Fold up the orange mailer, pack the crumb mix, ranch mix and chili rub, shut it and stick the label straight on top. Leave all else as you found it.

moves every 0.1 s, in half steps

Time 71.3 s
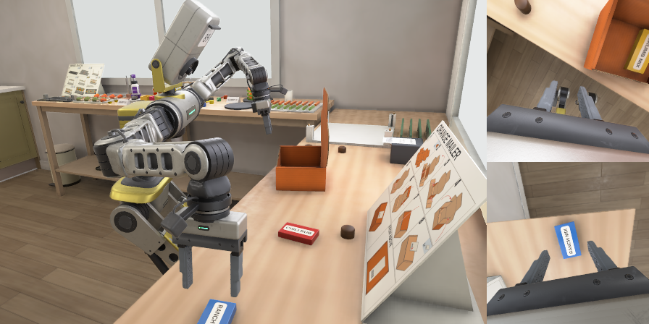C519 R481595369496599488404500529073e431552425 L521584582517598498488500401040e492518651

R503538499498500499500
hold
hold
hold
R499520502500498500497
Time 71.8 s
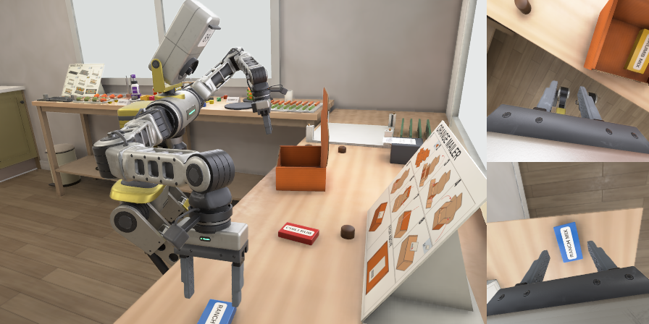C519 R481600369496599487404500529072e430553425 L521584582517598498488500401040e492518651

R497540503
R497548501500498500497
R499546502
R499540502500498500497
R500532500
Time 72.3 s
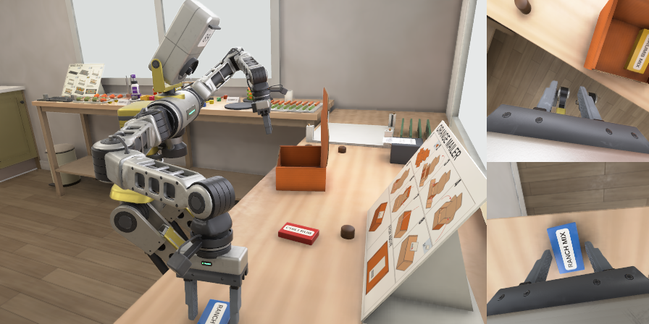C519 R480612370496599487404500527064e428555425 L521584582517598498488500401040e492518651

R500518500
hold
hold
R500500500500500500497
hold
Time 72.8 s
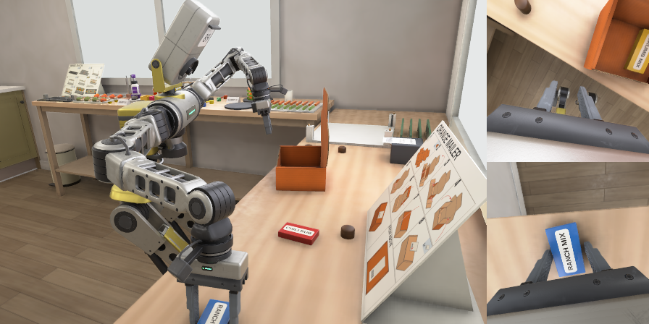C519 R480614370496599487404500527061e429555425 L521584582517598498488500401040e492518651

R500500500500500500497
hold
R500500500500500500497
hold
R500500500500500500497
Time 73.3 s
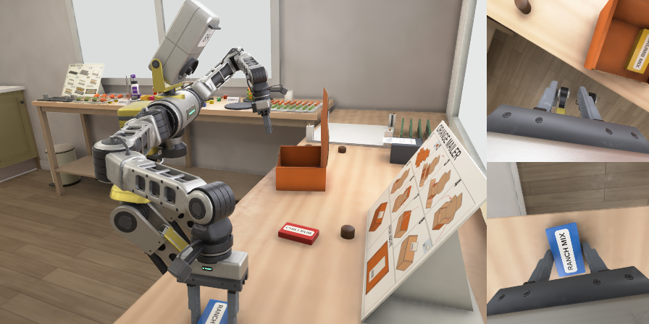C519 R480614370496599487404500527052e429555425 L521584582517598498488500401040e492518651

hold
R500500500500500500497
hold
R500500500500500500497
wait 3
R500498500
R500490500
R500478500
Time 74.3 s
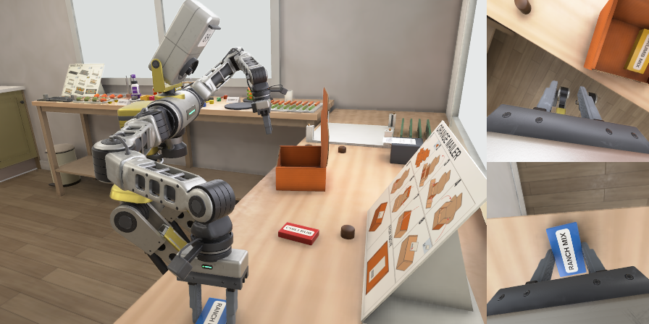C519 R480612370496599487404500527050e429555425 L521584582517598498488500401040e492518651

R500458500
R500446500
R500462500
R500486500
hold
hold
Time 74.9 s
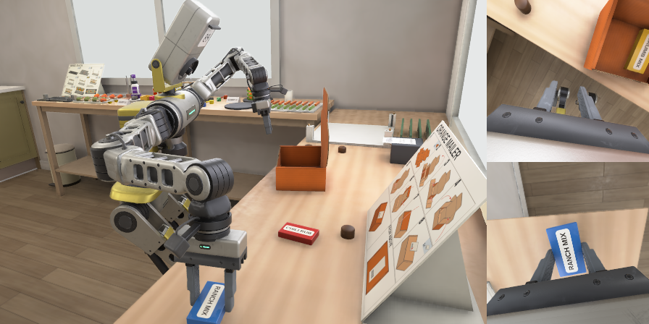C519 R480603370496599487404500527050e429554425 L521584582517598498488500401040e492518651

R511476528500494500500
R523454558500486500500
R529460582500478500500
R534482596500474500500
R536492602500472500500
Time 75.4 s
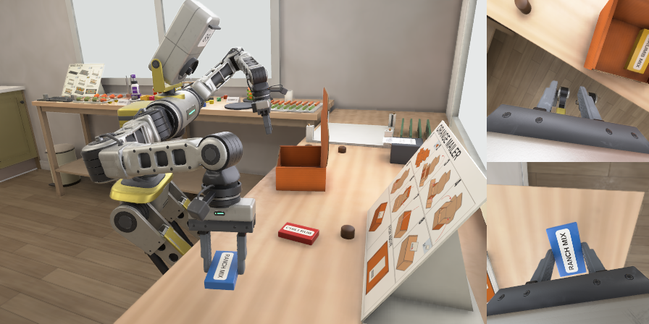C519 R487596386498599486401500512050e424555425 L521584582517598498488500401040e492518651

R536494602502472501500
R538494602502472501500
R539494605502472501500
R537494604502472501500
R536494602502472501500
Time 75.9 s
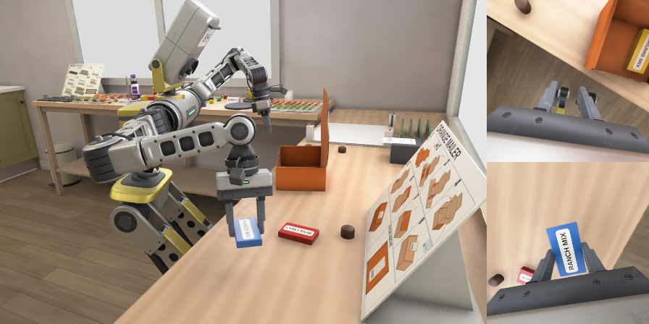C519 R497594414502599486401500486050e425554425 L521584582517598498488500401040e492518651

R538494602500470500500
R538494602500470500500
R538494602502472501500e545480505
R536494602502472501500e554476506
R536492602501472498500e557476509
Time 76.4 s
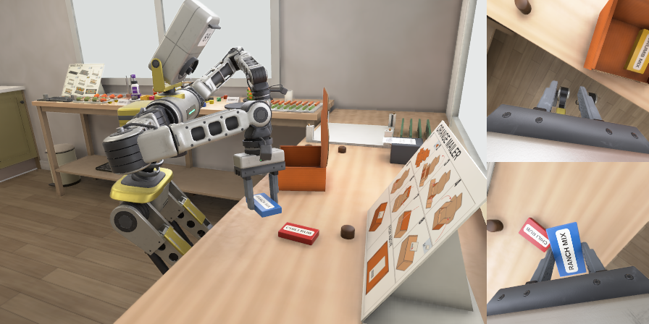C519 R506593440505599487408499462050e437550425 L521584582517598498488500401040e492517651

R536494602503472499500e563476514
R536494602502472501500
R538494602500472500500
R538494602500472500500
R536492602502472501500
